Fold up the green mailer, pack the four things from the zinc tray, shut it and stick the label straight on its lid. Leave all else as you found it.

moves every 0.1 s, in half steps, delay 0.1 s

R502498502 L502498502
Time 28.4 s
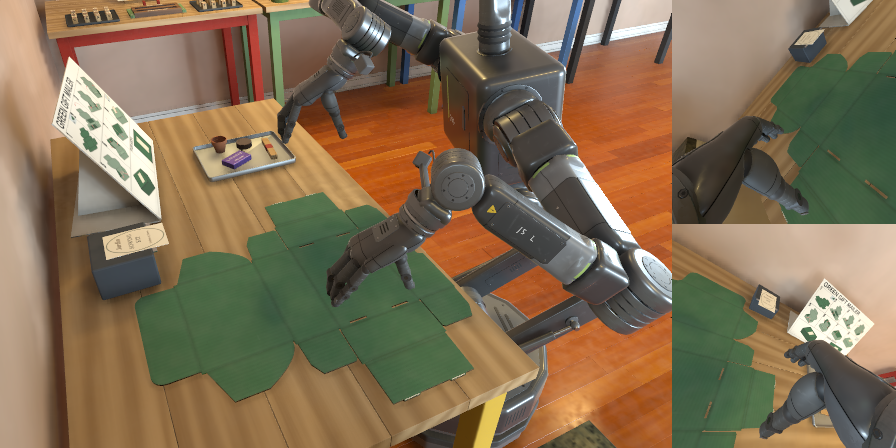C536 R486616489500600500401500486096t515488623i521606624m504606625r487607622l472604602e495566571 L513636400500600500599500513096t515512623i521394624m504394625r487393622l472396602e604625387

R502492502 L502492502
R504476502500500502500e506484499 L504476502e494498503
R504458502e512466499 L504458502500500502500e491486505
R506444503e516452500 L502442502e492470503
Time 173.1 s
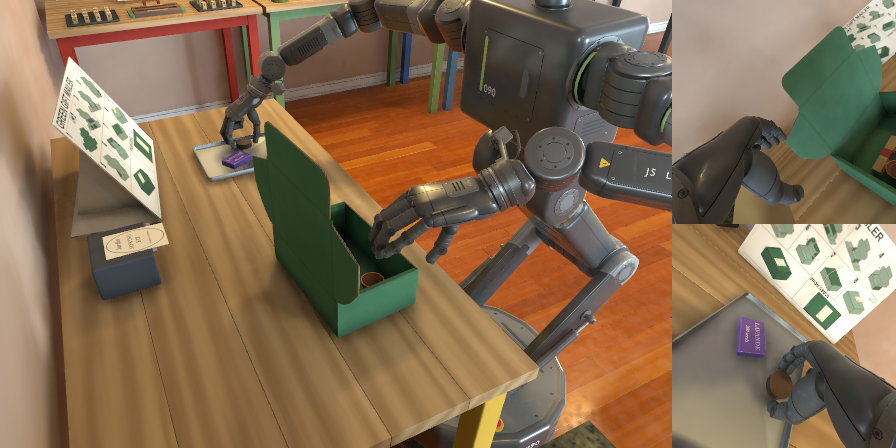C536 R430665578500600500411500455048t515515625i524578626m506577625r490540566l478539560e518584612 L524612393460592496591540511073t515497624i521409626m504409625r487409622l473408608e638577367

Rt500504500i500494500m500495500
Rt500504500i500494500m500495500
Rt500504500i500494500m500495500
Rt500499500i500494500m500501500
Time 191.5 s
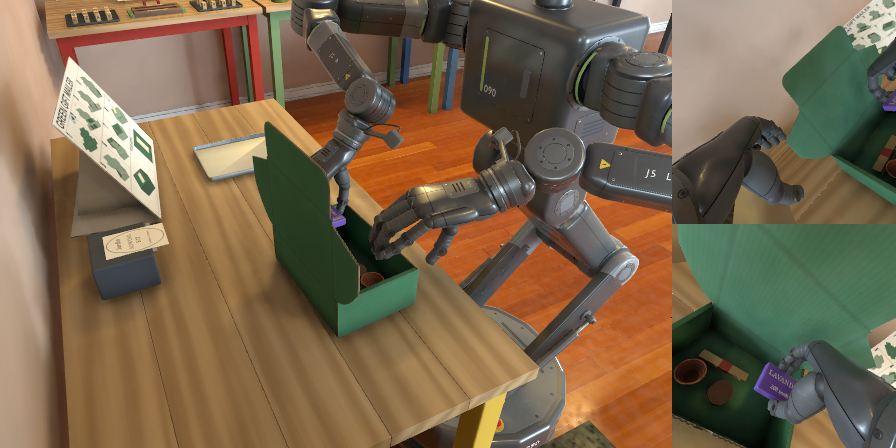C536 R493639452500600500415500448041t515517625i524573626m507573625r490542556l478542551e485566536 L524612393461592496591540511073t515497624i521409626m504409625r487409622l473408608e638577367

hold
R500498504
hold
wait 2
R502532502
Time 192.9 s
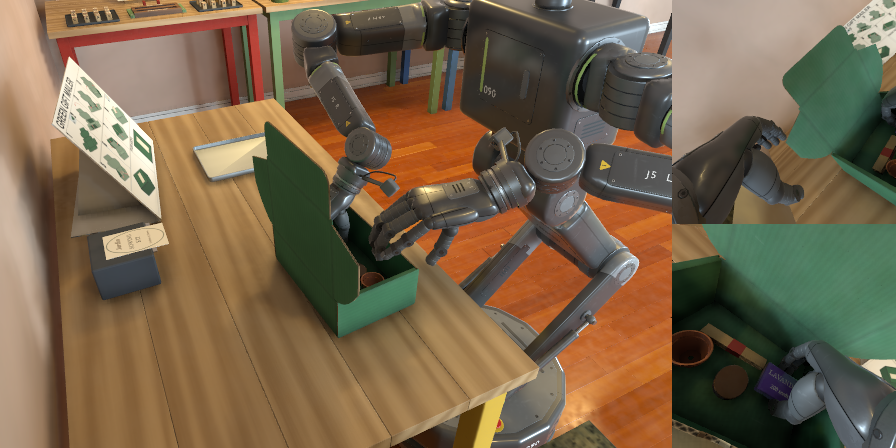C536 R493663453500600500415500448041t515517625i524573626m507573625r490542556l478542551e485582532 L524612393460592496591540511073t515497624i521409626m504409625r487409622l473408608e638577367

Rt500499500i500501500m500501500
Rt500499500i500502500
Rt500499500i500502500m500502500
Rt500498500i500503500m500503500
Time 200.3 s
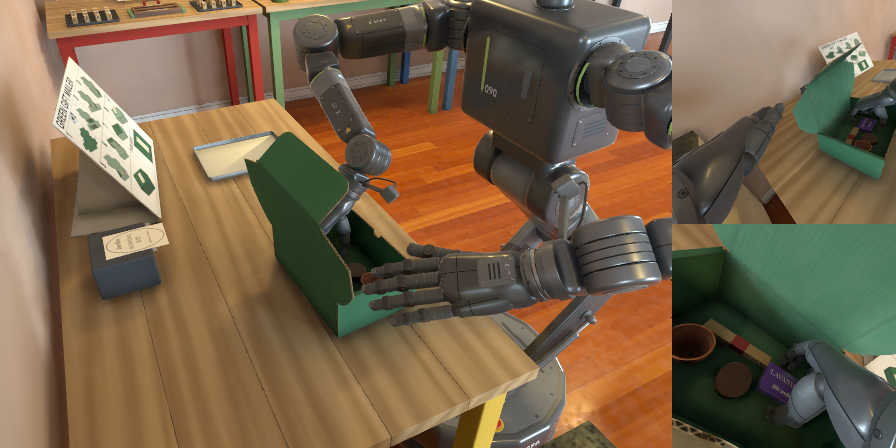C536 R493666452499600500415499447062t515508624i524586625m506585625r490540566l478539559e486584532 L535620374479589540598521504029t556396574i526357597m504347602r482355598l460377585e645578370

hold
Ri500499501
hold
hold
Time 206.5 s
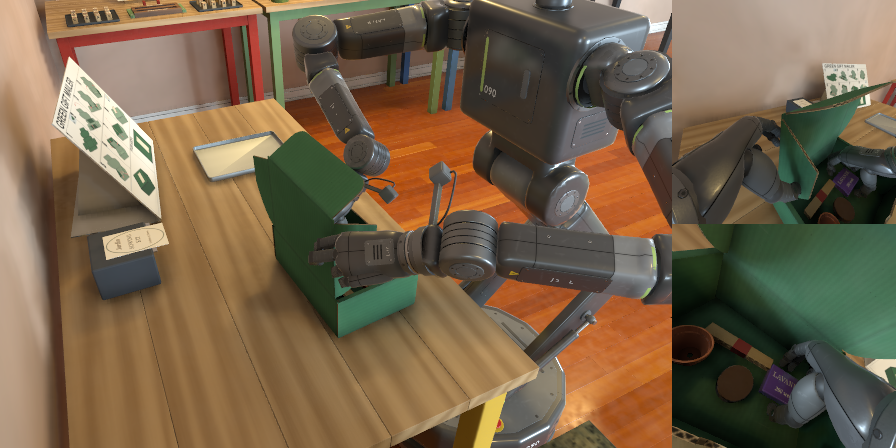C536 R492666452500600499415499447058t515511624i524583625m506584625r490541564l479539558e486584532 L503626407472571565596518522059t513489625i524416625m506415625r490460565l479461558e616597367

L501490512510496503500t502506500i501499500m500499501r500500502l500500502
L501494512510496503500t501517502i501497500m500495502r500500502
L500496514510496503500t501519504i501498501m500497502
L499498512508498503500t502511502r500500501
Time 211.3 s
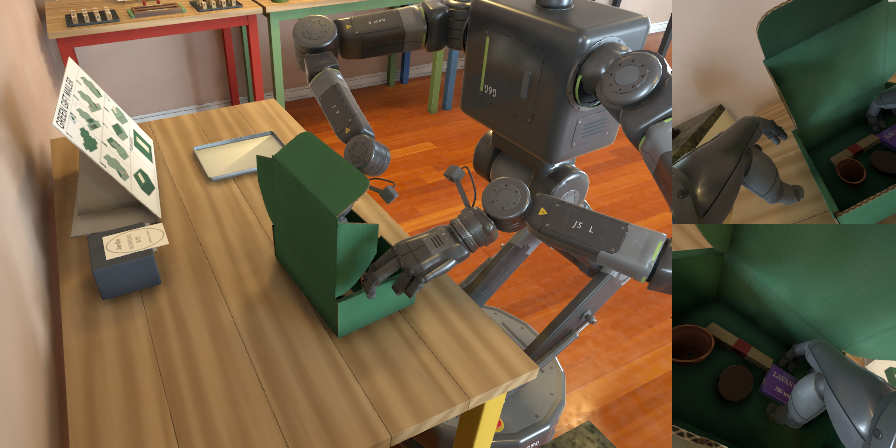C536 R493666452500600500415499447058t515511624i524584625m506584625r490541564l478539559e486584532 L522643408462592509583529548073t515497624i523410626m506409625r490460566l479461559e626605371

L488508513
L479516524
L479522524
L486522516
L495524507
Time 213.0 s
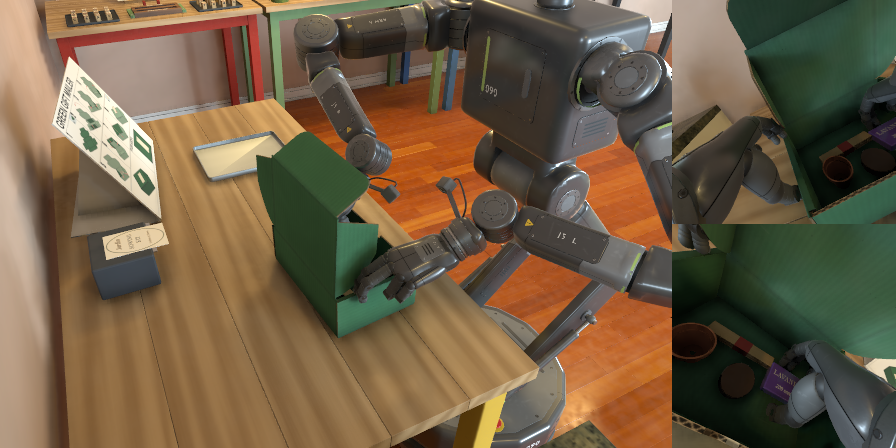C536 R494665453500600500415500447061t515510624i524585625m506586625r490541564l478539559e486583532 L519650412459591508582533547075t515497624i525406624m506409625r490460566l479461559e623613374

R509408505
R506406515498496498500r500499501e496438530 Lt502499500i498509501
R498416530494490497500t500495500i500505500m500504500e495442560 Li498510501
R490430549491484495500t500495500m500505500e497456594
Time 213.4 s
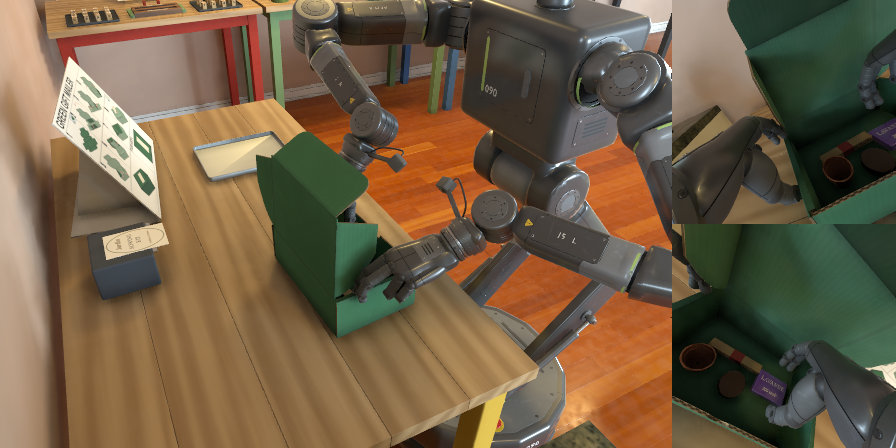C536 R496648454500600499416500446062t515508624i524585625m506585625r491541566l478539560e485573535 L519650412459591508582533547074t515497624i524407625m506409625r490460566l479461559e623613374

R478442568485478492500i500505500m500505500e505470629 Li498511501
R468452581483472490500
R457462586481468488500 Li498511501
R448468582482466486500 Li498512501
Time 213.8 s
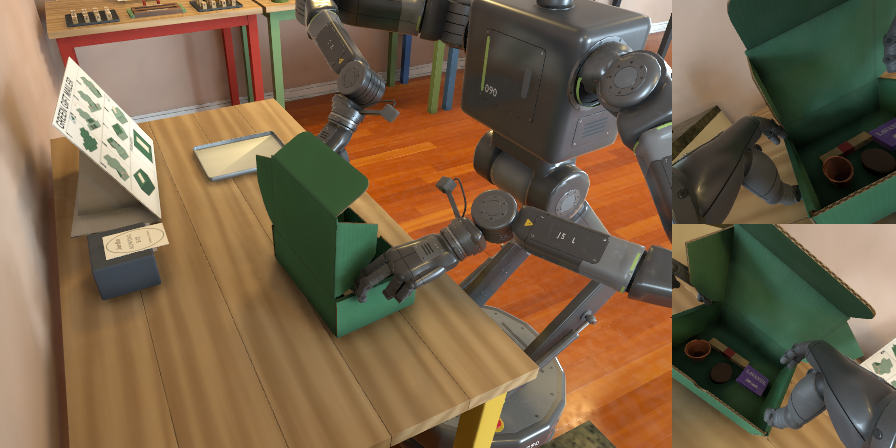C536 R493635466505599491424498435072t515504624i524591625m506590625r491540566l478539560e486565559 L519650412459591507582533547074t515497624i524407625m506409625r490460566l479461559e623613374

R441474569484468486500
R439478555486472486500 Li498513501
R436484545486474486500
R435484538488474486500 Li499514501
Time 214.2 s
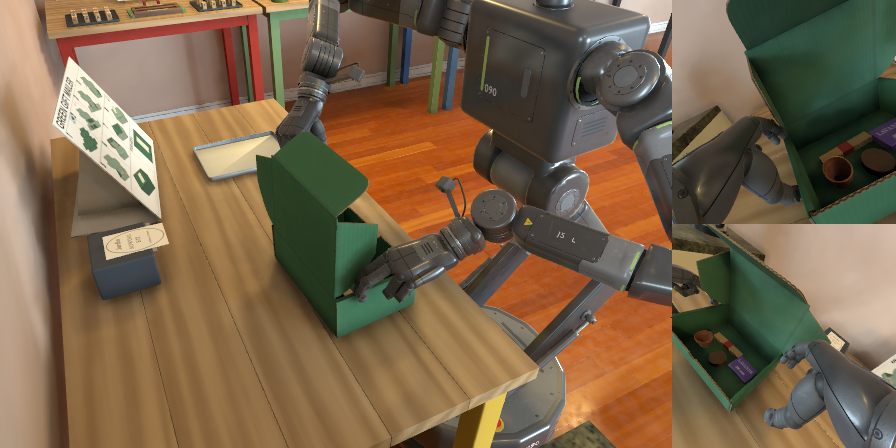C536 R483629480517597481440495420072t515504624i524591625m506591625r491540566l478539560e495565585 L519650412459591507582533547074t515497624i524407625m506409625r490460566l479461559e623613374

R431486536488474486500
R433488524490476487500
R433492508492478487500 Li498514500
R436494482493484491500 Li498515500
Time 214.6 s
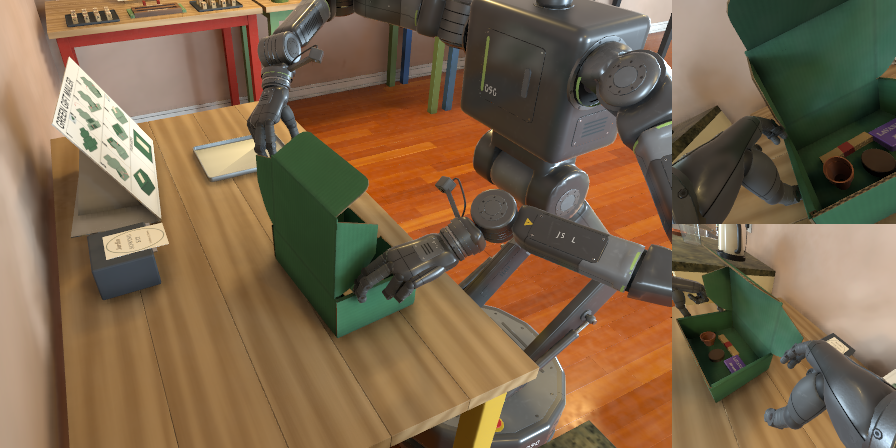C536 R470626488530593477453493412072t515504624i524591625m506591625r491540566l478539560e497570590 L518650412459591507582533547074t515498624i524408625m506409625r490460566l479461559e623613374

R439500458497490496500 Lt503499500
R441506440498494498500 Lt503498501i498515501
R444508429500498498500
R446508427 Li498515501
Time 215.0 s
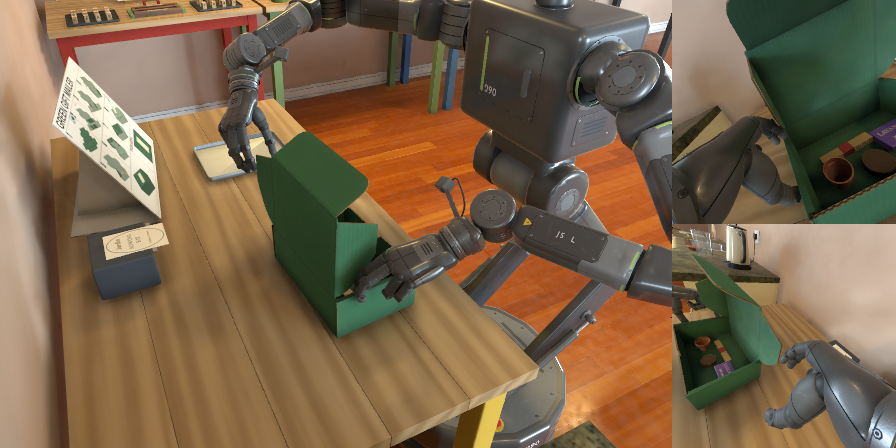C536 R458626481536590477461492408072t515504624i524591625m506591625r491540566l478539560e491574578 L518650412459591507582533547074t515498624i524408625m506409625r490460566l479461559e623613374

R449508425
R465512425502500500500e480506413 Lt501496500i499507500m500502500
R487512424e487500424 Lt501492500i500506500m500504500r500499498l500499498
R516516433504502500500 Lt501487500i500508500m500507499r500500497l501500497
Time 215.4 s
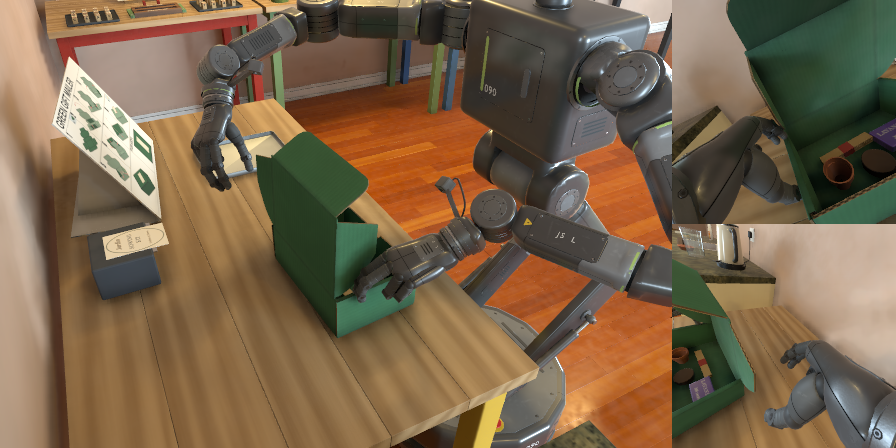C536 R448627466537590477461493408072t515504624i524591625m506591625r491540566l478539560e485577560 L518650412459591507582533547074t515498625i524408625m506409625r490460566l479461559e623613374

R534518448508502497500 Lm500505500l501499497
R547516475504500498500 Lt501496500i499507501m500501500r500500497l501499497
R554506506492500501500 Lt501502500i499506501m500497500r500500497
R558504533480502502500 Lt500505500i499505501l500500498
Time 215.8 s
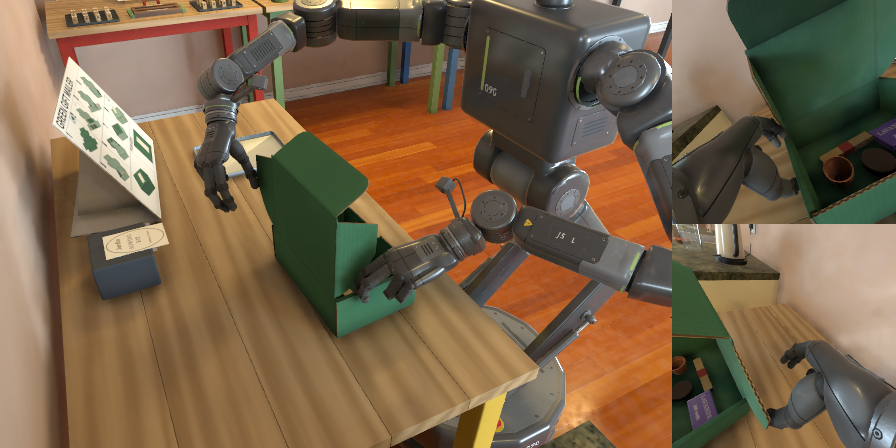C536 R455630456538591480461496408072t515504624i524591625m506591625r491540566l478539560e484576553 L519650411459591507582533547061t515487625i525407624m506415625r490460562l479460556e623613374

R562502540471506503500t501499501e519514597 Lt500505500i499504501m500497500r500499498
R561504529470510498500t502498501e522518585 Lt501505500r500499500
R561508513473516489500t503497501 Lt502505500m500498501r500499501l500500501
R549502496479520477500t503496500 Lt503505500i498506501r500500502l500500502
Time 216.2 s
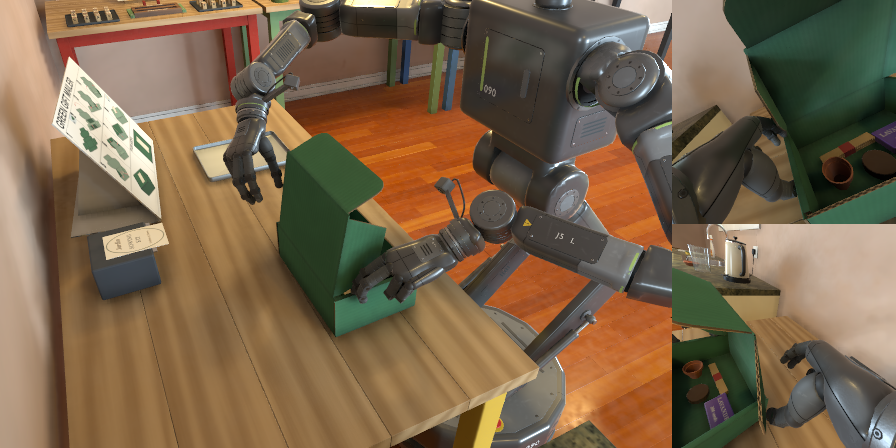C536 R466631462535586464457480412070t513506625i524591625m506591625r491540566l478539560e488578570 L518650412459591507582533547066t512490625i525405624m506412625r490459560l479460554e623613374

R535492480483520470500t503496500i500499500 Lt503505500m500499500r500500502
R519480476489518471500t503498500m500499500 Lt503505500r500500502l501500502
R509474479495516475500t503508500i499495500m500495499r500501499l501500499 Lt503505500i498506501r500500502
R504472486496512481500t503521500i499490501m500490499r500500497l501500497
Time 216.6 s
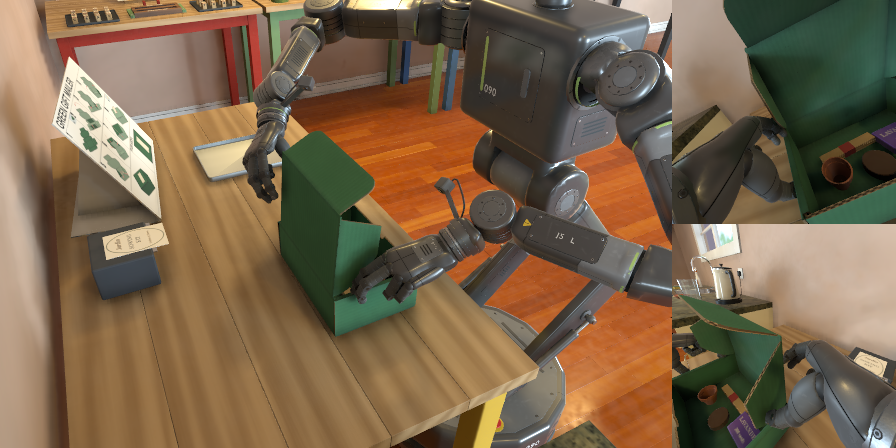C536 R474629459543574449443479421073t512502625i524590625m506591625r491540566l478539560e489580575 L518650412459591507582533547069t512491624i525404624m506410625r490459562l478460556e623613374

R501476492494508485500t504535496i499483500m500483498 Ll500501501
R503484494493506489500t504532494i499483498m500484497r500500497 Li499506501r500500501
R503490492493506491500t503523494i499486498m500488498r500500497l501500497
R503494492493504491500i500487498m500492499
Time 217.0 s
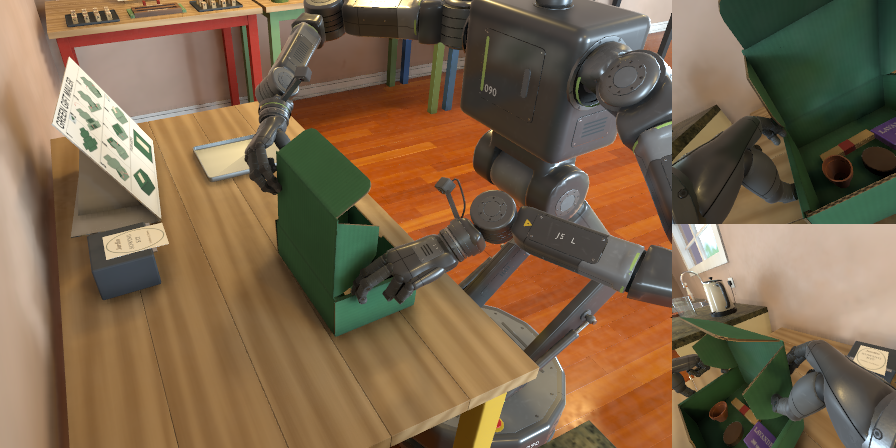C536 R476624457547567443435483426032t514529623i523577626m506575623r491540563l479539557e489579575 L519650411459591507582533547072t513494624i524404624m506410625r490459564l479461558e623613374

R503498494493504491500t501500501i500490499m500495501l500500498
R503500494493502493500t501499501i500497500m500499501l500501500
R503500492t500502500i500501500m500501500r500500501l500500501 Ll500500501
R505502493496500498500m500501499l500500502
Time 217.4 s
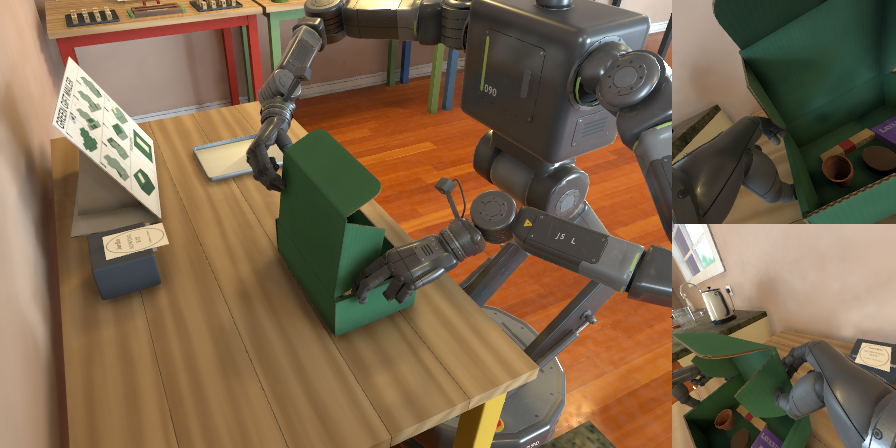C536 R476623455549562439432483428020t514534622i523570625m506567623r491540560l479540555e490582575 L519650411459591507582533548072t513494624i524404624m506410625r490459564l479461558e623613374

R509502491t501498501i501502501m500502501r500500504l500499503
R510504487t502492503i501500500m500503502r499500505l500500504
R508502481t503497502i500496500m500500502r499501503l500500502
R505502478i500496499r499501500
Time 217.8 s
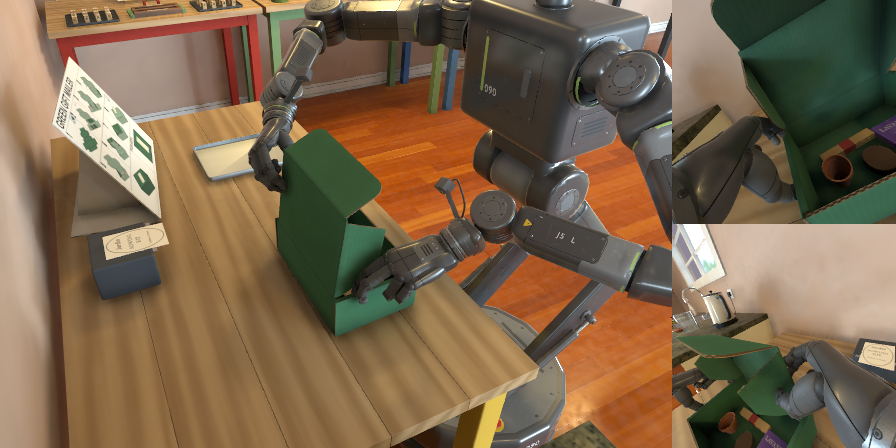C536 R478623454550560438432482429024t513532622i523573626m506570624r491540564l479539558e490583575 L519650411459591507582533548072t512494624i524404624m506410625r490459564l478461559e623613374

R503500478t503506499i500497500r500501498l500500499
R500500480t502506499m500498500l500500498
R500500482t502506499
R498502486t502506499i500497499m500497499r500500499
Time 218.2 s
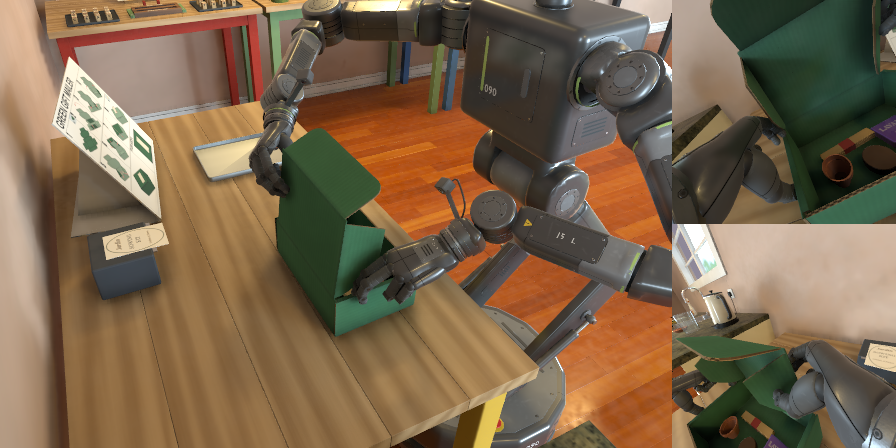C536 R478622451550560438432482429023t514532623i523571625m506569625r490541564l479539558e488582571 L519650411459591507582533548072t513494624i524404624m506410625r490459564l478461559e623613374

R495500487t502506499i500495499m500497499r500500499
R495500489t502506498i500495499m500497499
Rt501507498i500495499m500497499r500500499l501501499
Rt501508497i499495499m500497499 Lt502502500
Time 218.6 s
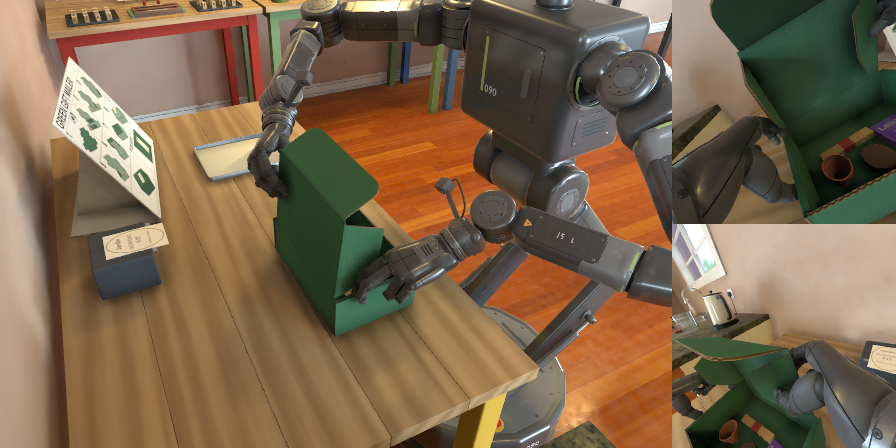C536 R478622448550560438432482429016t515536623i524569625m506566624r490541563l478539557e488582569 L519650411459591507581533548072t513494624i523404624m506410625r490459564l478461559e623613374

Rt501508498r500500499
Rt502509497i499495499m500497499l500500499
Rt502509497i500495499m500497499r500501499
Rt502509497i500494499m500496499r500501499
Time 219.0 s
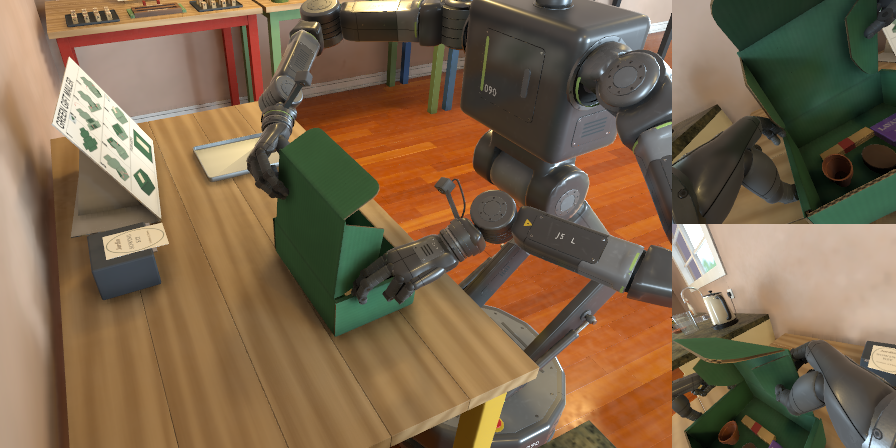C536 R478622448550560438432482429011t514539622i523567624m506564623r490541562l479540556e488582569 L519650411459591507581533548073t514495624i524404624m506410625r490459564l478461559e623613374

Ri500494499m500496499l500500499
R500500502t500503499i500498500m500499500
R501502506t500499500i500501500m500501500r500499501l500500501
R503502510t500498500i500502500m500502500l500500501
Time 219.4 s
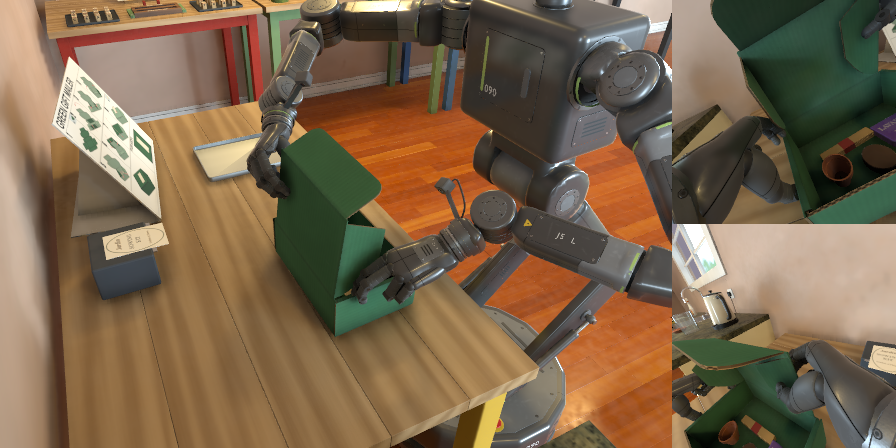C536 R478622448550560438432482429005t515542621i523564624m506561623r490542561l478540555e488582569 L519650411459591507582533548073t514495624i524404624m506410625r490459564l478461559e623613374

R503502510t500498500i500502500m500502500
R501500512t500499500i500502500m500502500
R498500516t500498500i500502500m500502500
R496500518t501486501i500509500m500509500r500500501l501500501
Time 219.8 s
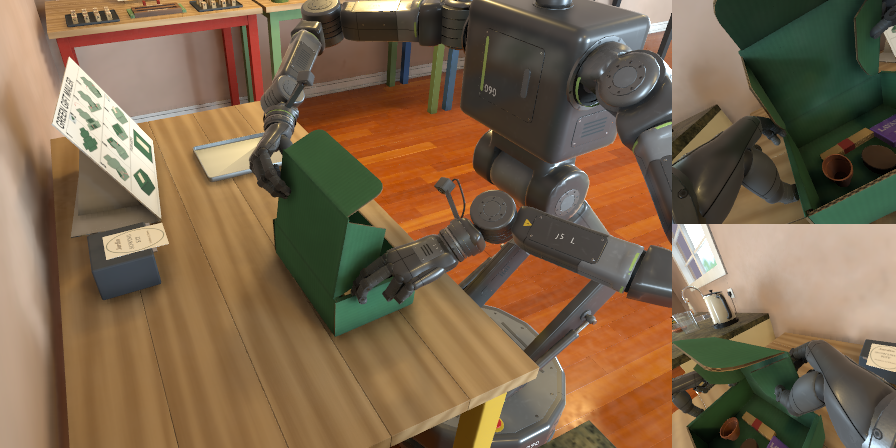C536 R479623450550561438432482429015t514537622i523569625m506566624r490541562l478540556e488582571 L519650411459591507582533548073t514495624i524403624m506410625r490459564l478461559e623613374

R496500518t501482501i500510500m500510500r500500502l501499502e505500513
R496500514t502480502i500510500m500511501l501499503
R497500508t502484501i500507500m500505501r500500502
Rt502489501i501504500m500500501r500500502l500500502
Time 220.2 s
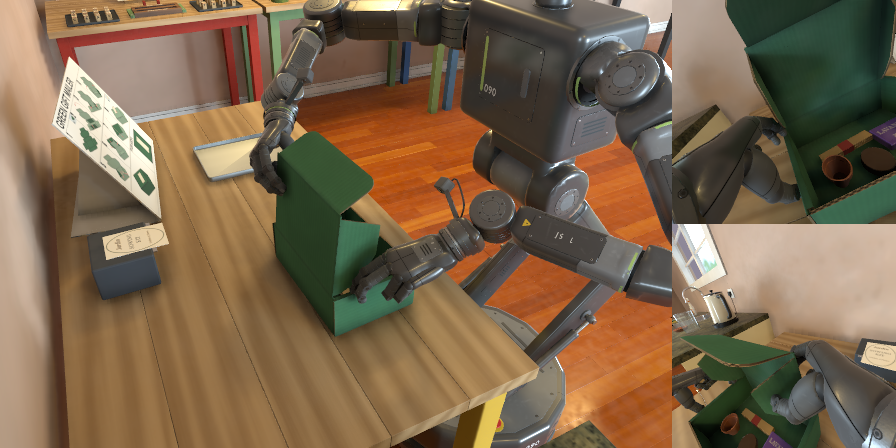C536 R478623454550560438432482429043t515520623i523580625m506577624r490541564l479539558e489582574 L518651412459591508582532547074t514495624i526403624m506410625r490459564l478461559e623613374

Rt500500501i501496501m500497501
Rt499503500
Rt499502500i500495500m500501500
Rt500507500i499498500m500497499
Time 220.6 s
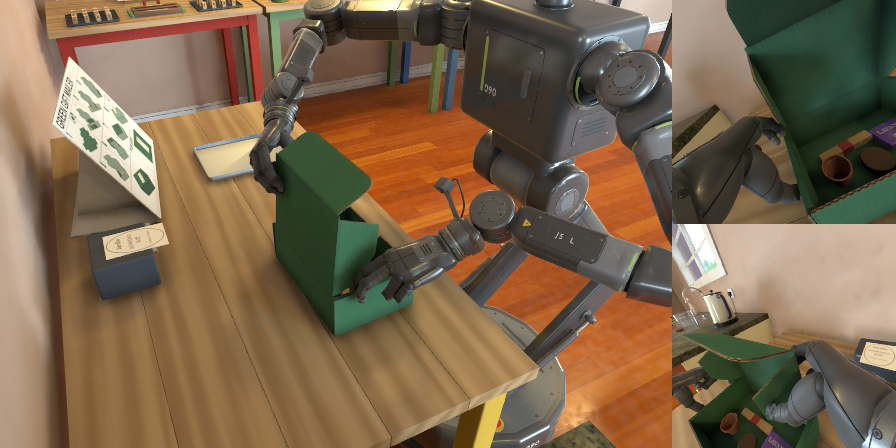C536 R478623454550561438432482429052t515512625i524581626m506577626r490541565l479539559e490582575 L518651412459591508582532547074t515496624i526403624m506410625r490459564l478461559e623613374

R498502496t502520497i499492499m500491497r500500498l500500498
R498504496t503533492i498485497m499484495r500500497
Rt503533490i498482497m499483495l501500497
R498502498t501513497i499491499m499492498r500500497
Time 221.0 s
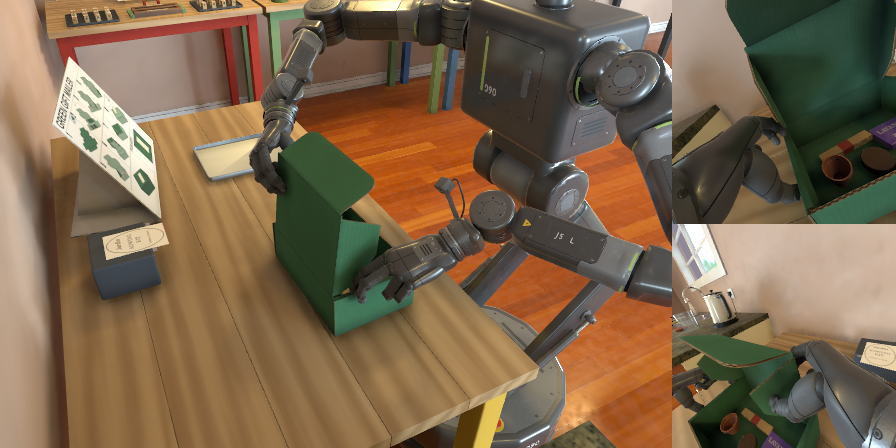C536 R478623454550560438432482429030t516528623i523575625m506571624r490541564l479539558e489582574 L518651412459591508582532547074t515496624i526403624m506410625r490459564l478461559e623613374

Rt499502501i500492500m500492500r500500497l501501497
Rt498494504i501496500m500495501
Rt498493503m500496501r500500497l500500498
R495498507502498500500t499497501i500499500m500498500r500500499l500500499
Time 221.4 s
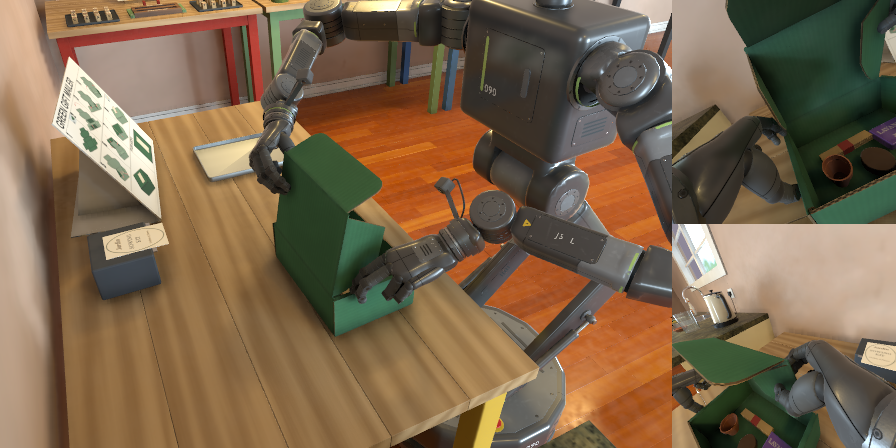C536 R478623453550560438432482429012t516538621i523566625m506563624r491541561l479540555e489582574 L518651412459591508582532547074t515496624i526403624m506410625r490459564l478461559e623613374

R481492526505496507500t501503498i499501500m500500499r500500501l500500501
R469480543508492513500t501507498i499500500
R464460546516490518500t501506498i499500500m500500499
R470444535522490521500t501502499i500501500m500501499
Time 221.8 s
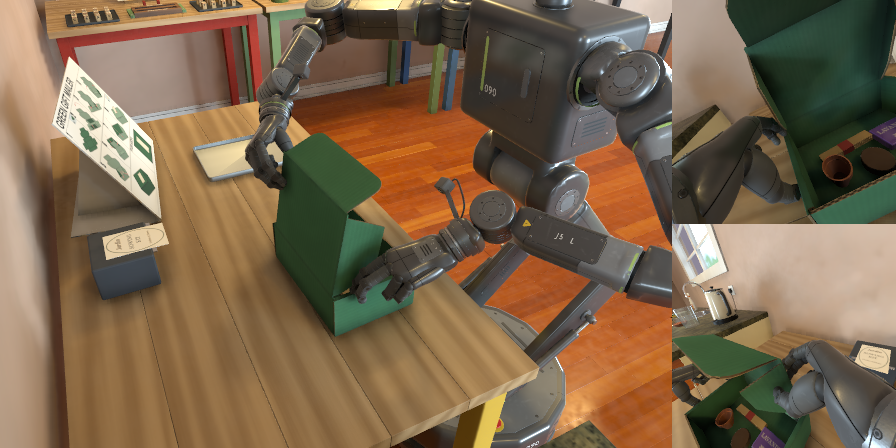C536 R475622458549565441435482426015t516536622i523568625m506564624r491540561l479540555e490581577 L518651412459591508582532547074t515496624i526403624m506410625r490459564l478461559e623613374

R481440506526488521500t500499500m500503500e494414481
R492444481528484521500t500493501i500506500m500507501e489422458
R498442466530482522500t499482503i501515500m500513502r500500502l500500502e485428440
R499446462530482520500t499475503i501520500m500518501e490434432
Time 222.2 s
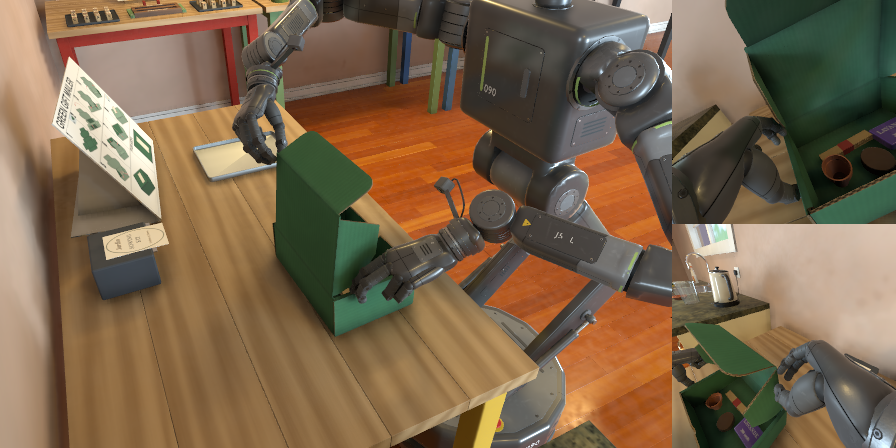C536 R471611462543580457445486418016t516537621i523570625m506567623r491541561l479540555e490567574 L518651412460591508582532547074t515496624i526403624m506410625r490459564l478461559e623613374

R503446460528482519500t499472503i501519500m500520501r500499503e494436431
R507454455524484517500i500510500r499500502l500500502e499440427
R517464444519488512500t500488500i500503500r499500502e501450426
R528476433515492510500r500500502
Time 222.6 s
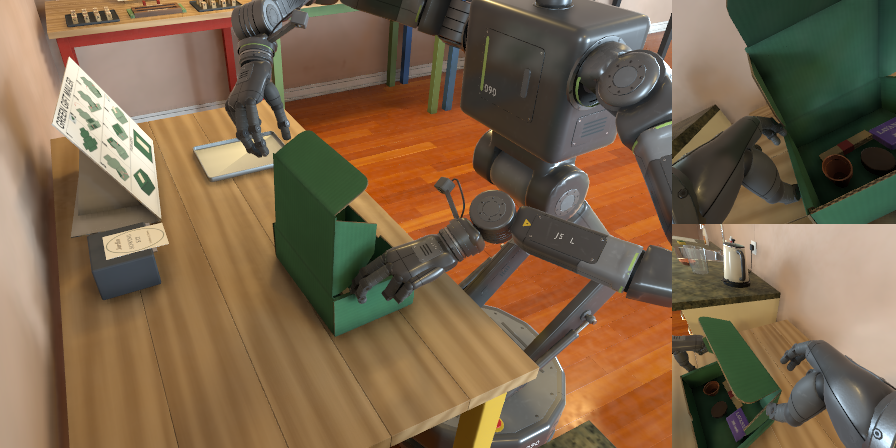C536 R471601455535591479456496410067t515508625i524591625m506588625r490540564l479540557e488554561 L518651412459591508582532547074t515496624i526403624m506410625r490459564l478461559e623613374

R542488420
R551498413504498502500r500500501l500499501
R553502408e510482419
R556504406e515482413
